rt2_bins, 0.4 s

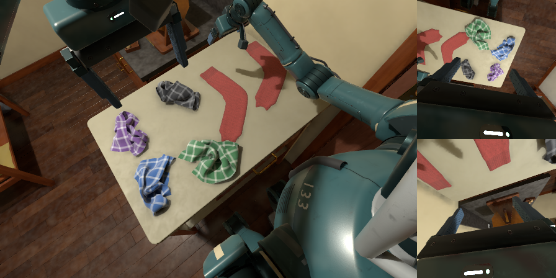R 682 -189 1023, 58 -4 -81, 9 100 1, 110. L 384 163 1289, 0 -2 -100, -3 100 -3, 110. Base. Camera 146 188 1505, 41 -17 -90, -56 -83 -9

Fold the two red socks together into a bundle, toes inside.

0 128 128 128 128 128 128 0 138 104 109 108 131 157 0 128 128 128
